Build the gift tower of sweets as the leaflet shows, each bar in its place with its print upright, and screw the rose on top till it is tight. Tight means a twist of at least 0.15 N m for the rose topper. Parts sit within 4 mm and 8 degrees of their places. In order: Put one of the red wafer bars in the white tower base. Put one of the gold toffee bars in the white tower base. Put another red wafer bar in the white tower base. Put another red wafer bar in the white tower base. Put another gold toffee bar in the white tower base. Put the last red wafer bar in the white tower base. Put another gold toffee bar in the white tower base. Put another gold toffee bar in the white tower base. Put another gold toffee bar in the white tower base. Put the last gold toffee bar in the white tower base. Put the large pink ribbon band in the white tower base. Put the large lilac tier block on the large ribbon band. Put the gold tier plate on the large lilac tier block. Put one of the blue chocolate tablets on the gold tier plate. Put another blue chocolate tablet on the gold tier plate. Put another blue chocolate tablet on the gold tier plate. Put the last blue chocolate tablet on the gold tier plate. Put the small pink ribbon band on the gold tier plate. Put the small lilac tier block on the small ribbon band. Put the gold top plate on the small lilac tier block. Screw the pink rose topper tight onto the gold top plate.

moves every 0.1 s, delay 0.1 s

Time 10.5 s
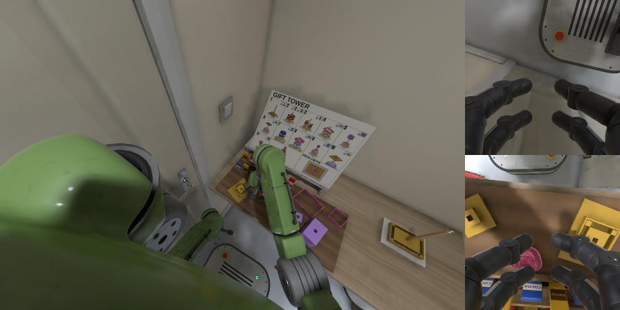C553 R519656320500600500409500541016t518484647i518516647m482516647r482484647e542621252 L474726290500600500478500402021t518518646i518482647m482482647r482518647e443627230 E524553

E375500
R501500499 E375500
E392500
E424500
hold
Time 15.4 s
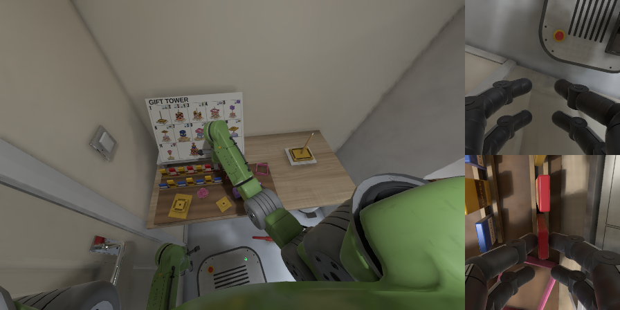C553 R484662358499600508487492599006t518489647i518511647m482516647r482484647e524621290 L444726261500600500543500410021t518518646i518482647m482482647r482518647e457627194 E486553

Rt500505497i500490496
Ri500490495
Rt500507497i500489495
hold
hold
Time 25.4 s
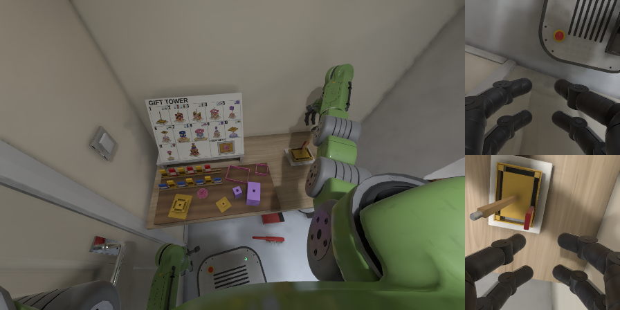C553 R600633404503600500459501591030t518477647i518523646m482518647r482482647e570581332 L444726261500600500543500410021t518518646i518482647m482482647r482518647e456627194 E486553

R440496488501473497500
R440500482502471498500
R440504478502469498500
R441506476503467498500
R442506475503466498500
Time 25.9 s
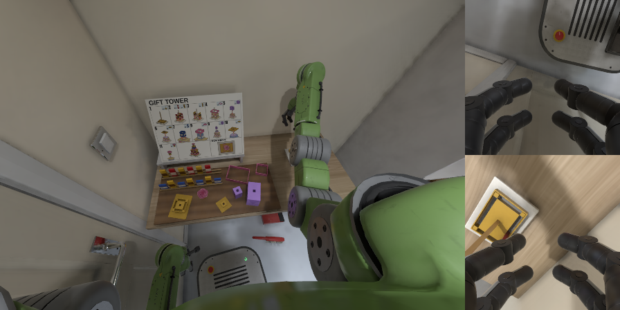C553 R569632397507599508418501557030t518477647i518523646m482518647r482482647e553596318 L444726261500600500543500410021t518518646i518482647m482482647r482518647e456627194 E486553

R443506474503465499500
R443506473503465500500
R444506472503464500500
R445506471503463500500
R445506470504464501500
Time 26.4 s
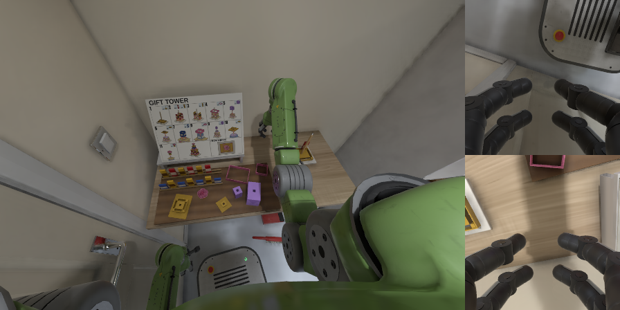C553 R539635384501598518400502495030t518477647i518523646m482518647r482482647e542606301 L444726261500600500543500410021t518518646i518482647m482482647r482518647e457627194 E486553

R445505470504464502500
R445505470503464503500
R446504470503464503500
R447504470502465504500
R447504470502466504500
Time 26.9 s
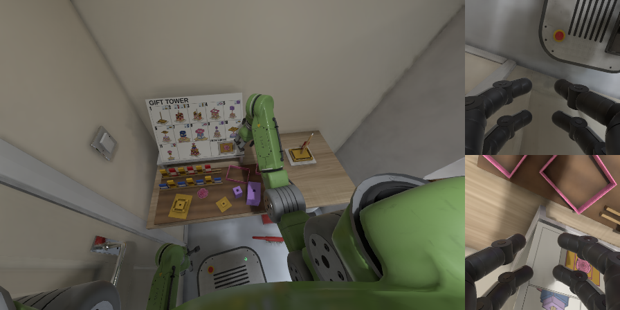C553 R509638368484597520425502434030t518477647i518523646m482518647r482482647e536612288 L444726261500600500543500410021t518518646i518482647m482482647r482518647e457627194 E486553

R446504470502467504500
R446504470501469504500
R446503470500471505500
R447504469500472505500
R448506470500474504500
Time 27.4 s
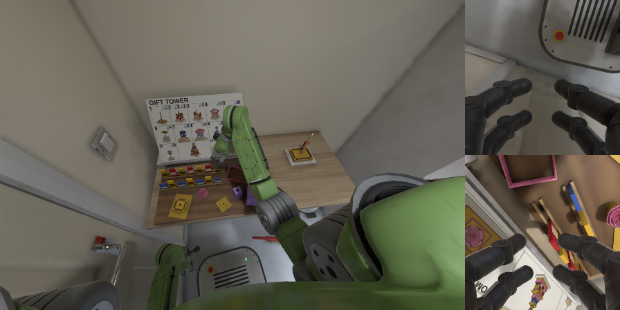C553 R482640354471595510468501405030t518477647i518523646m482518647r482482647e531613285 L444726261500600500543500410021t518518646i518482647m482482647r482518647e457627194 E486553

R449510471500477504500
R453516473500480504500
R466521481500485503500
R481524488500489502500
R492522494
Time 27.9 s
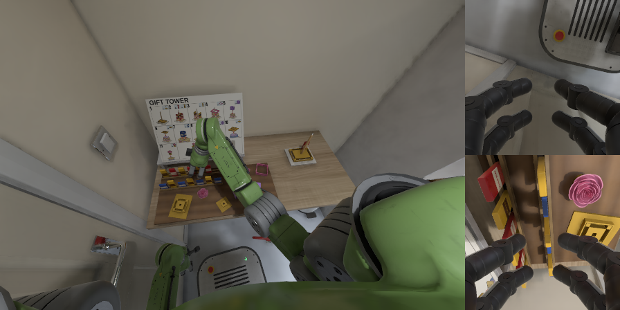C553 R456648339464593497510500400030t518477647i518523646m482518647r482482647e524617284 L444726261500600500543500410021t518518646i518482647m482482647r482518647e457627194 E486553

R499517498
R501510500500500501500
hold
hold
R501499499
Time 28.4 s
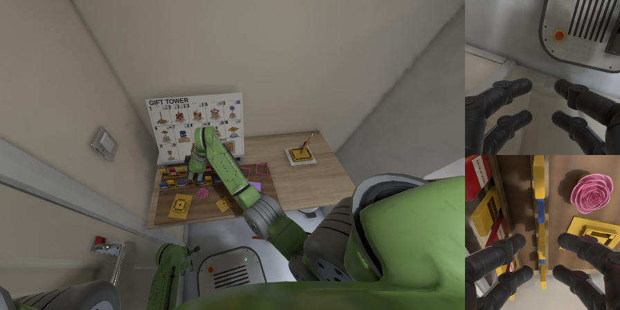C553 R455654338463593495513500401030t518477647i518523646m482518647r482482647e524619284 L444726261500600500543500410021t518518646i518482647m482482647r482518647e457627194 E486553

R501501499
R502508500
R502516500499499500500
R502521500
R501522500
R501518499
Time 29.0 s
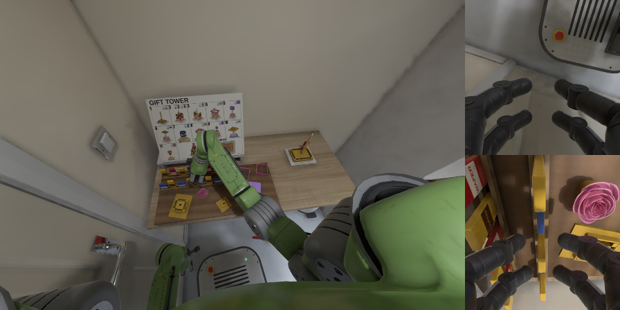C553 R455662338463593494514499401030t518477647i518523646m482518647r482482647e525622283 L444726261500600500543500410021t518518646i518482647m482482647r482518647e457627194 E486553

R501512499
R501508499
R501504499
hold
hold
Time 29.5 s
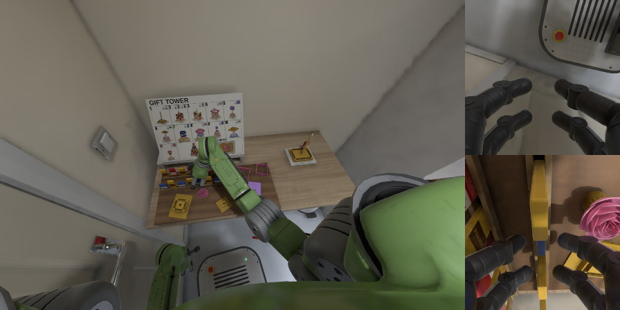C553 R455667338463593494514499401030t518477647i518523646m482518647r482482647e525623283 L444726261500600500543500410021t518518646i518482647m482482647r482518647e457627194 E486553

R500500500
hold
Rm500492500r500508500
R501499499
hold
hold
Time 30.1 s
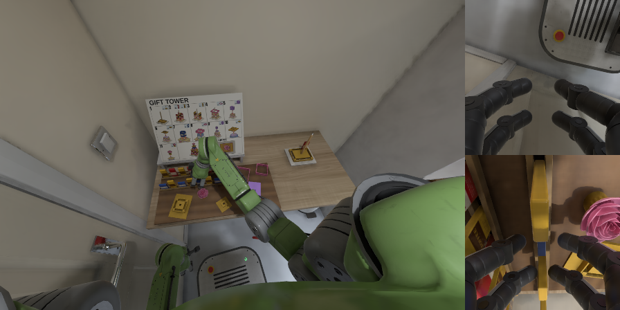C553 R455667338463593494514499401030t518477647i518523646m482512647r482488647e525623283 L444726261500600500543500410021t518518646i518482647m482482647r482518647e457627194 E486553

Rm500497499r500503499
Rm500495498r500505498
Rm500494498r500506498
Rm500492497r500508497
Rm500492497r500509497
Rm500491496r500509496
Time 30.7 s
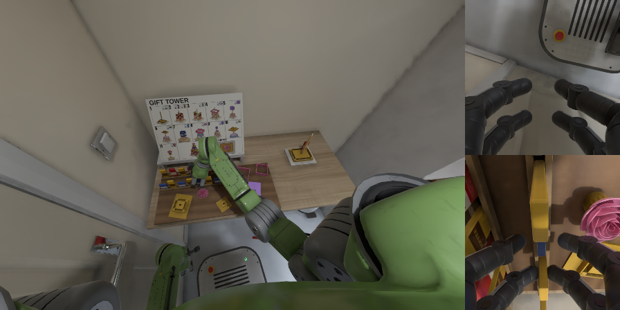C553 R455667338463593494514499401030t518477647i518523646m482511647r482490647e525623283 L444726261500600500543500410021t518518646i518482647m482482647r482518647e457627194 E486553

hold
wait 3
R502500500
hold
hold
hold
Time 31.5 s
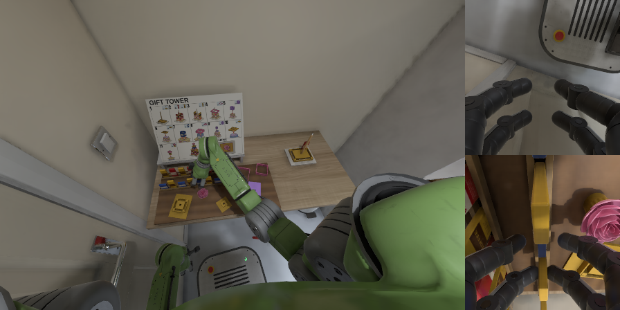C553 R456667339463593494514499401030t518477647i518523646m482510647r482490647e525624283 L444726261500600500543500410021t518518646i518482647m482482647r482518647e457627194 E486553

R501495500
R501489500
R500481499
R500475499
R501466499
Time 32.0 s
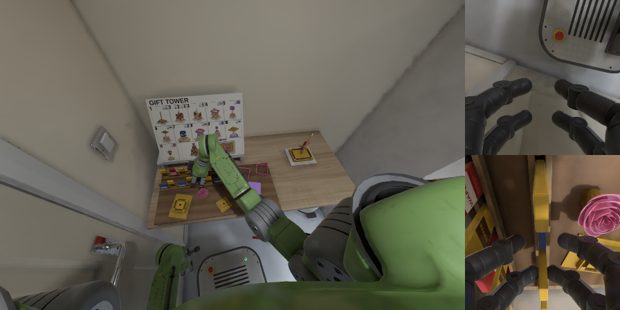C553 R456661339463593494514499401030t518477647i518523646m482510647r482490647e525621283 L444726261500600500543500410021t518518646i518482647m482482647r482518647e457627194 E486553

R501460499
R500466499500500500500
R500477500
R500488500
hold
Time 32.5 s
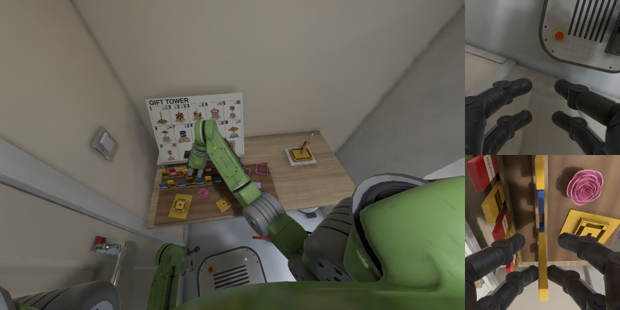C553 R456645339463593495513500401030t518477647i518523646m482510647r482490647e523615286 L444726261500600500543500410021t518518646i518482647m482482647r482518647e457627194 E486553

hold
hold
R501486498500507500500
R503474498500514500500
R511480498500517500500
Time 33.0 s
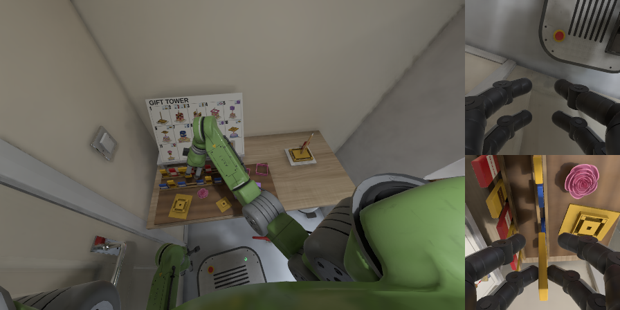C553 R456640338463593498503499400030t518477647i518523646m482510647r482490647e523614285 L444726261500600500543500410021t518518646i518482647m482482647r482518647e457627194 E486553

R519494499500518500500
R525504501500519500500
R527510503500519500500
R527513504500518500500
R527513505500518500500
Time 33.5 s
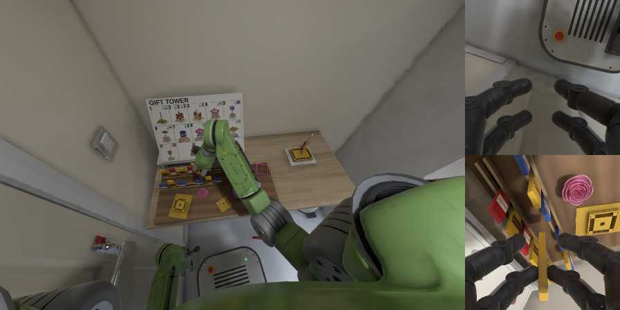C553 R468642340464593511469499405030t518477647i518523646m482510647r482490647e530620278 L444726261500600500543500410021t518518646i518482647m482482647r482518647e457627194 E486553

R526511505500519500500
R526510505500519499500
R525509505500519499500
R525508506500518500500
R525507506500518500500e509504490
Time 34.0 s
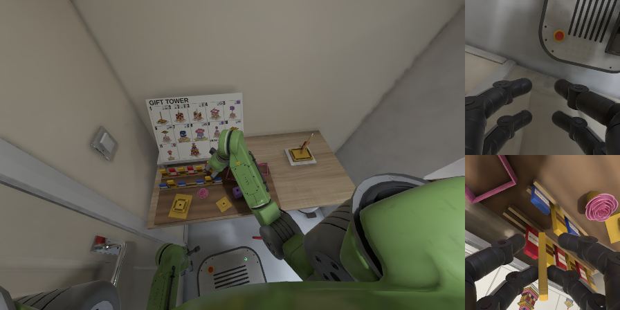C553 R483647344470592523438499422030t518477647i518523646m482510647r482490647e537625271 L444726261500600500543500410021t518518646i518482647m482482647r482518647e457627194 E486553

R525507506499519500500e508503491
R524506507500519500500e507503492
R524506507500519499500
R524505507500519499500
R524505507500519500500
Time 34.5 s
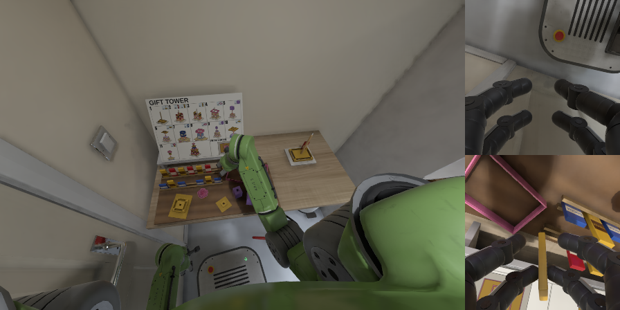C553 R496650348480593532414499448030t518477647i518523646m482510647r482490647e540627267 L444726261500600500543500410021t518518646i518482647m482482647r482518647e457627194 E486553

R524504508500519500500
R524503508500518499500
R523503508500518499500
R523503508500519500500
R523502509501519500500
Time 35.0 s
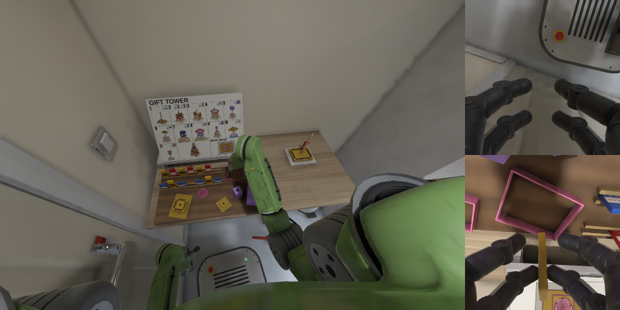C553 R508652352490593536403499477030t518477647i518523646m482510647r482490647e541628266 L444726261500600500543500410021t518518646i518482647m482482647r482518647e457627194 E486553

R523501509501519500500
R524501509500519499500
R523501509500519499500
R523501510500519500500
R523501510500518500500
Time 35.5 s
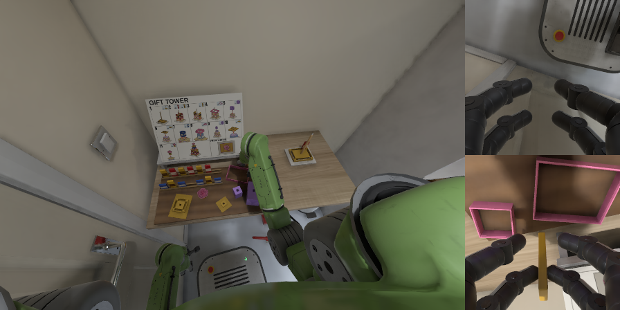C553 R522654358505593537401499517030t518477647i518523646m482510647r482490647e541629269 L444726261500600500543500410021t518518646i518482647m482482647r482518647e457627194 E486553

R523499510500518500500
R523499510500519499500
R524499511500519499500
R523499511500519500500
R524499512501519500500
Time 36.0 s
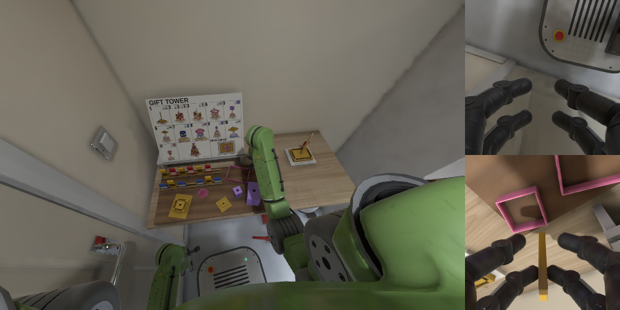C553 R535653364517593533413499550030t518477647i518523646m482510647r482490647e541628276 L444726261500600500543500410021t518518646i518482647m482482647r482518647e457627194 E486553

R524498512501519500500
R524497512500518500500
R524497513500518499500
R524497514500519499500
R525496514500519500500
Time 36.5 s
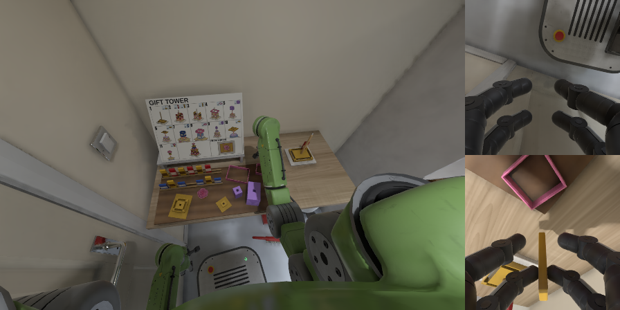C553 R549652371528593525436499577030t518477647i518523646m482510647r482490647e541625286 L444726261500600500543500410021t518518646i518482647m482482647r482518647e457627194 E486553

R525496514501518500500
R526496515501518499500
R527495516500519499500
R527494517500519500500
R528494518501519500500
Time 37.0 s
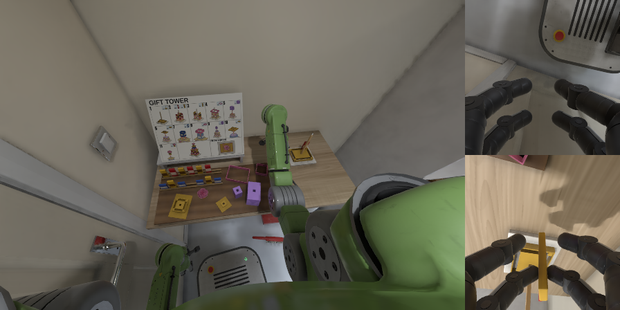C553 R563650380535593513467499594030t518477647i518523646m482510647r482490647e544620300 L444726261500600500543500410021t518518646i518482647m482482647r482518647e457627194 E486553

R529494519501517500500
R535493523501513500500e513482529
R540493527501508500500e517479529
R541498527
R537504523
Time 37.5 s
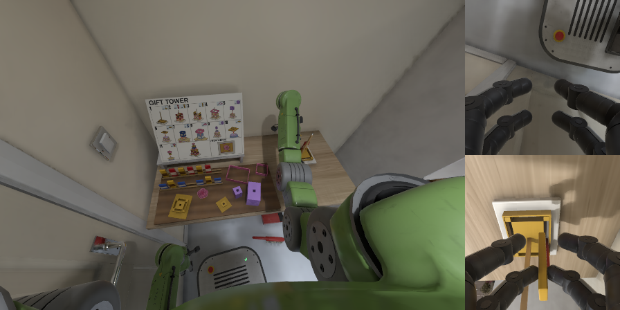C553 R580648392537593505488499599030t518477647i518523646m482510647r482490647e549612313 L444726261500600500543500410021t518518646i518482647m482482647r482518647e457627194 E486553

R522504513
R507500504
hold
hold
hold
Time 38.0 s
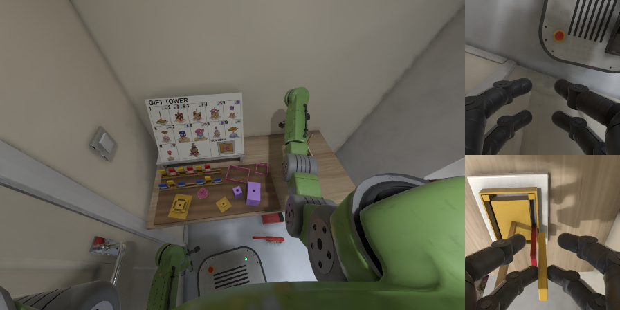C553 R588649397537593506487498599030t518477647i518523646m482510647r482490647e554608318 L444726261500600500543500410021t518518646i518482647m482482647r482518647e456627194 E486553

hold
R499500500
hold
R498499499
hold
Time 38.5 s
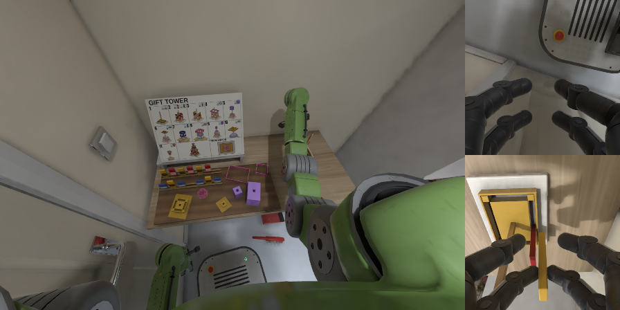C553 R588650397537593506487498599030t518477647i518523646m482510647r482490647e554608318 L444726261500600500543500410021t518518646i518482647m482482647r482518647e456627194 E486553

hold
hold
R503511495
R505521492
R504521491
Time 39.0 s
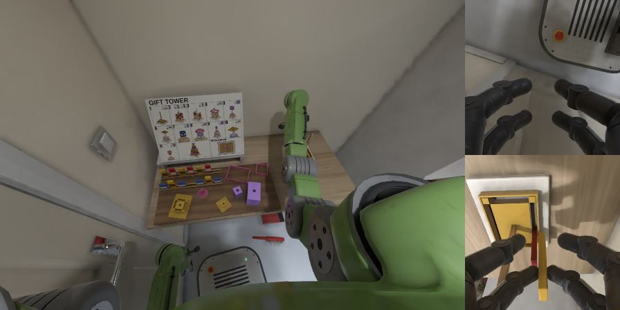C553 R589654395537593506487499599030t518477647i518523646m482510647r482490647e554611317 L444726261500600500543500410021t518518646i518482647m482482647r482518647e457627194 E486553

R501513493
R500507495
hold
hold
hold
hold
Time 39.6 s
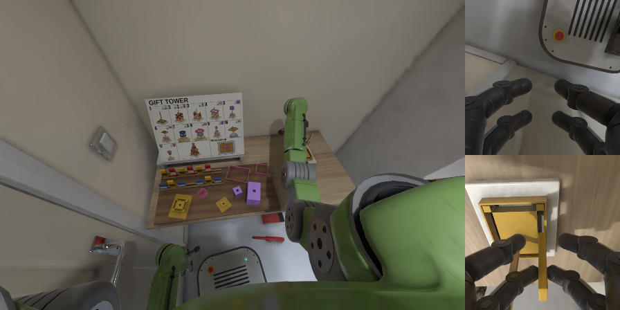C553 R589658394537593507487498599030t518477647i518523646m482510647r482490647e554614315 L444726261500600500543500410021t518518646i518482647m482482647r482518647e456627194 E486553

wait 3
R500503499
R501507499499501500500
R501509499
R500508499
R501509499
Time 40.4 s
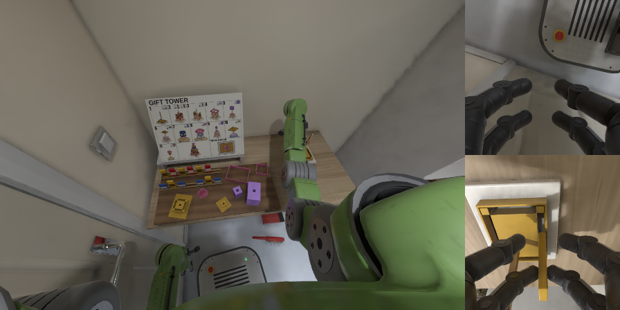C553 R590662394537593505488499599030t518477647i518523646m482510647r482490647e554614315 L444726261500600500543500410021t518518646i518482647m482482647r482518647e456627194 E486553

R502509499
R501507499
R500504499
Rm500499500r500501500
Rm500498500r500502500
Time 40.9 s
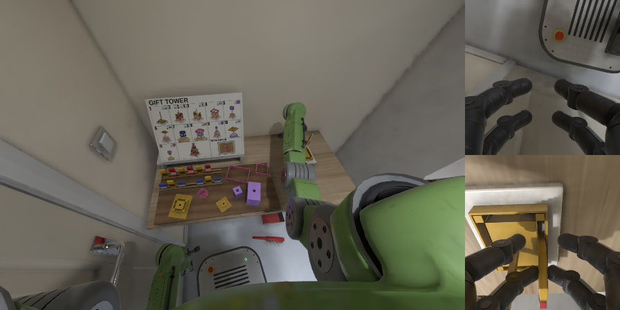C553 R590666394537593505488499599030t518477647i518523646m482510647r482490647e555615315 L444726261500600500543500410021t518518646i518482647m482482647r482518647e456627194 E486553

hold
Rm500496499r500504499
Rt500507500i500494500m500501500r500498500
Rm500505499r500495499
Ri500494500m500507499r500492499
Rr500491500
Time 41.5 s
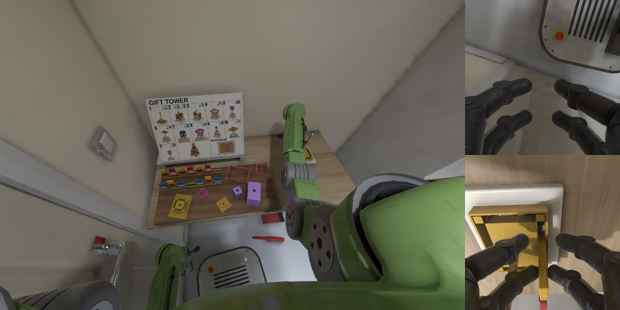C553 R590666394537593505488499599019t518483647i518518647m482513647r482487647e555616315 L444726261500600500543500410021t518518646i518482647m482482647r482518647e456627194 E486553

Rm500502501r500491501
Rm500498501r500494502
Rr500499503
Rr500506502
Rr500507501
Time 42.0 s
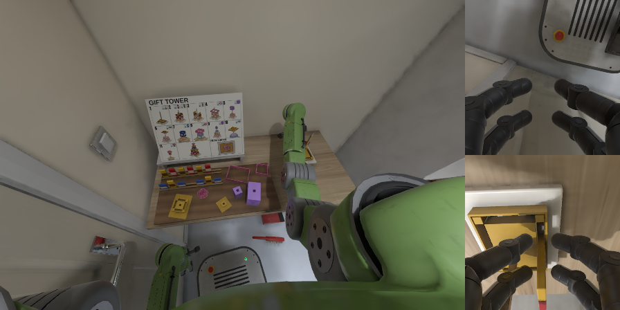C553 R590665394537593505488499599016t518484647i518516646m482515647r482481648e555615315 L444726261500600500543500410021t518518646i518482647m482482647r482518647e457627194 E486553

Rr500510500
Rr500509498
Rr500506497
Rr500498498
R500497499r500493499
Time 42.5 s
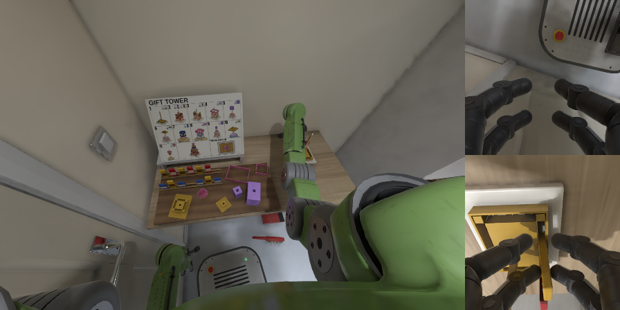C553 R590666394537593505488499599016t518484647i518516646m482515647r482492647e555616315 L444726261500600500543500410021t518518646i518482647m482482647r482518647e456627194 E486553

R499484499m500499500r500493499
R497471497500498500500r500492500
R485466490500492501500r500490501
R470469482499485502500m500501500r500495501
R457476477498478502500r500500501
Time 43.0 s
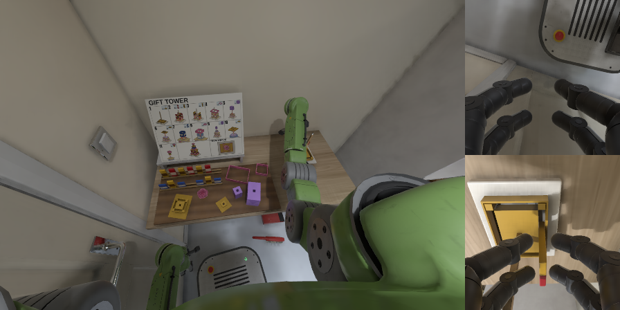C553 R586655391536593509479499598016t518484647i518516646m482514647r482481646e552615310 L444726261500600500543500410021t518518646i518482647m482482647r482518647e456627194 E486553

R449482475497473503500m500502499r500503500
R446487475496469503500
R445491477496466503500
R446494479495463503500
R447495480495462503500e489496478 Le500501500
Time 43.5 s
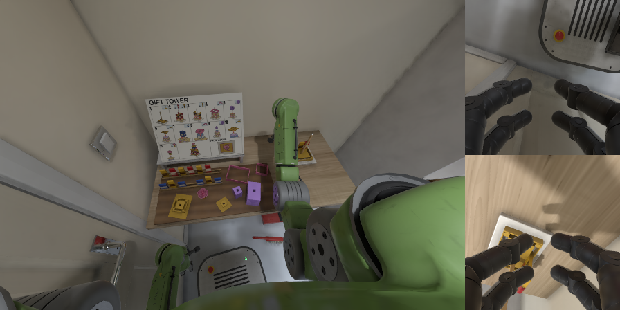C553 R559647380523595521431501572016t518484647i518516646m482516646r482483647e544619296 L444726261500600500543500410021t518518646i518482647m482482647r482518647e457627194 E486553

R449496481495462502500
R450497482494462502500
R451499484494462501500
R451500485495462500500
R451500486495462500500
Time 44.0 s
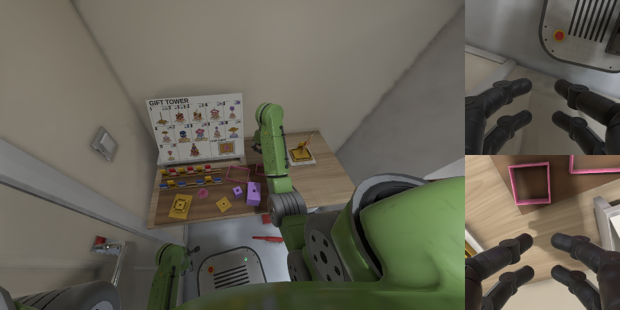C553 R531646371506597522401504510016t518484647i518516646m482516646r482483647e539617288 L444727261500600500543500410021t518518646i518482647m482482647r482518647e457628194 E486553

R451499486495462499500
R452499487495462498500
R451500487496463498500
R450500488496463498500
R448500488497462497500
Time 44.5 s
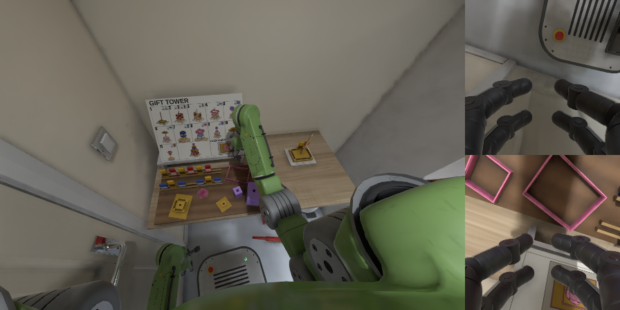C553 R507646364497599515415505448016t518484647i518516646m482516646r482483647e534613288 L444727261500600500543500410021t518518646i518482647m482482647r482518647e457628194 E486553

R447501488498463497500
R445501488499463497500
R443501489499464496500
R442501489500466496500
R443502490500470497500e470486507 Le500501500
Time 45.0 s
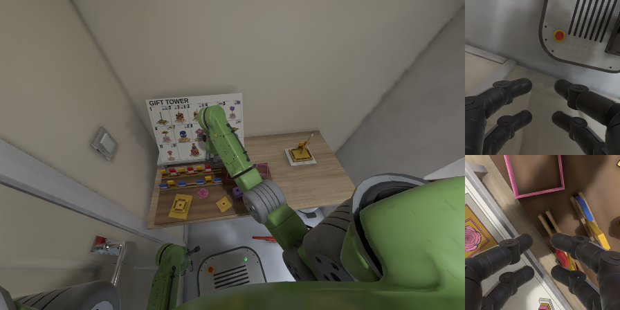C553 R475647357498600507475507403016t518484647i518516646m482516646r482483647e518606293 L444727261500600500543500410021t518518646i518482647m482482647r482518647e457628194 E486553

R447503491501475498500e471488507
R458505493501481499500e476492504
R470508495501487500500
R485510498501494501500
R496512499
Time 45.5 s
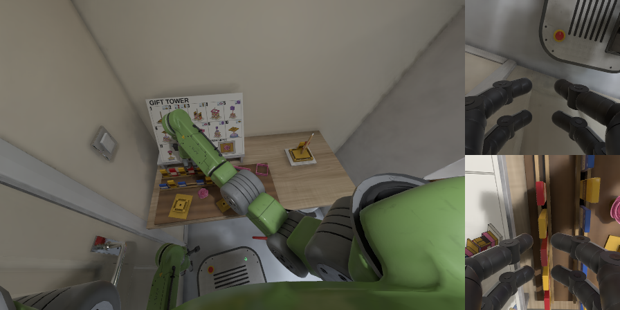C553 R452650353500600507513507401016t518484647i518516646m482516646r482483647e506601296 L445726261500600500543500410021t518518646i518482647m482482647r482518647e457628194 E486553

R502508500
hold
hold
hold
hold
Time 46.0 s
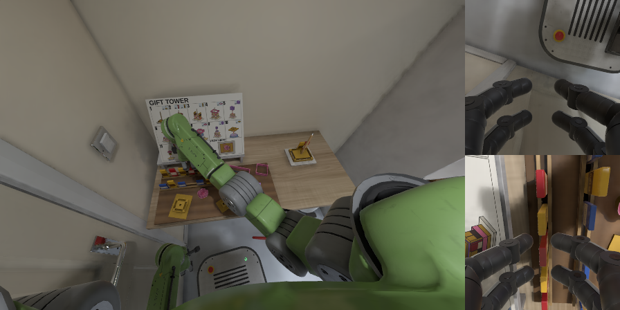C553 R451653354499600508512508401016t518484647i518516646m482516646r482483647e506603295 L444726261500600500543500410021t518518646i518482647m482482647r482518647e457628194 E486553

hold
hold
R502499499
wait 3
R501508500
R501516500
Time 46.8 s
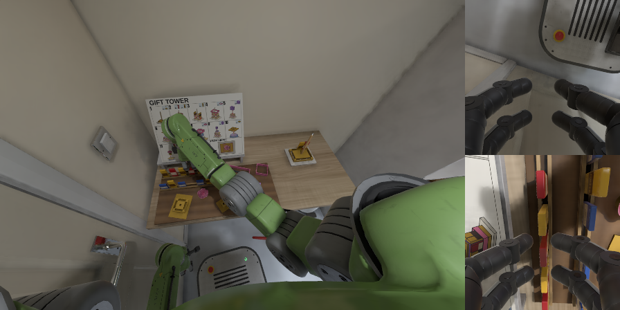C553 R451653354499600508512508401016t518484647i518516646m482516646r482483647e507604295 L444726261500600500543500410021t518518646i518482647m482482647r482518647e457628194 E486553

R502519499
R501516499
R501513499
R501508499
R501504499
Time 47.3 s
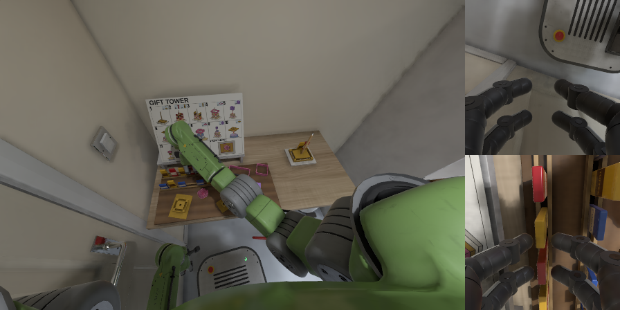C553 R452662354499600507512508401016t518484647i518516646m482516646r482483647e507607295 L444726261500600500543500410021t518518646i518482647m482482647r482518647e457628194 E486553

hold
R501500499
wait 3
Rm500493500r500507500
hold
hold
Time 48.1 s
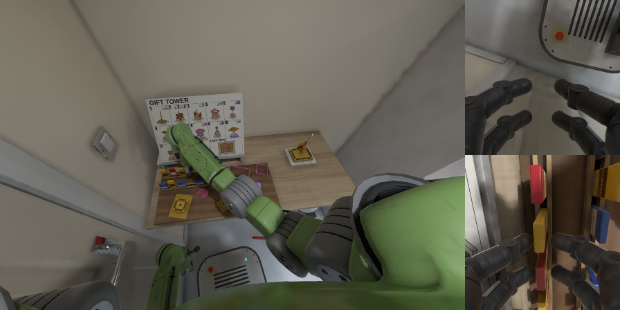C553 R452663354499600508512508401016t518484647i518516646m482514647r482486647e507608295 L444726261500600500543500410021t518518646i518482647m482482647r482518647e457628194 E486553

hold
Rm500497500r500504499
Rm500496499r500506498
Rm500495499r500508498
Rm500494498r500509497
Rm500492497r500509497
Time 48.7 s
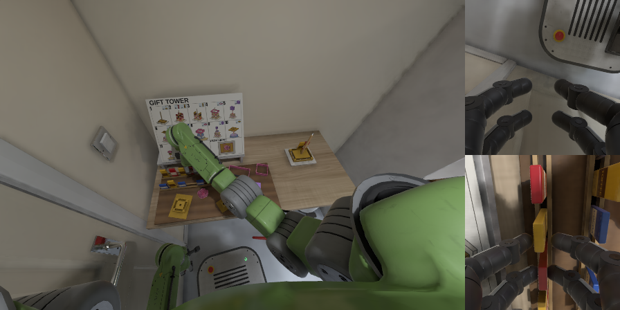C553 R452663354499600508512508401016t518484647i518516646m482511648r482490647e507608295 L444726261500600500543500410021t518518646i518482647m482482647r482518647e457628194 E486553

Rm500491496r500509496
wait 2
R501495499
R501489499
R501481500
R501474499
R501465499
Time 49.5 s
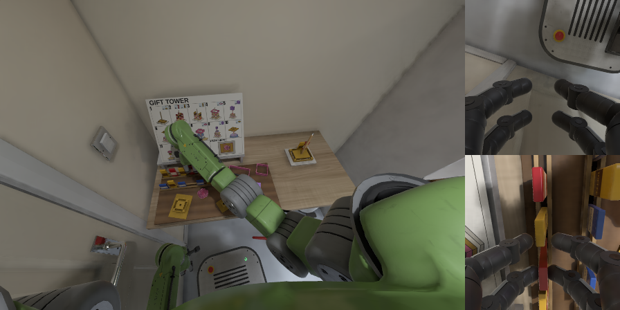C553 R452657354499600508512508401016t518484647i518516646m482511647r482490647e507605295 L444726261500600500543500410021t518518646i518482647m482482647r482518647e457628194 E486553

R501460499
R501465500
R501477500
R501488499
R501496499
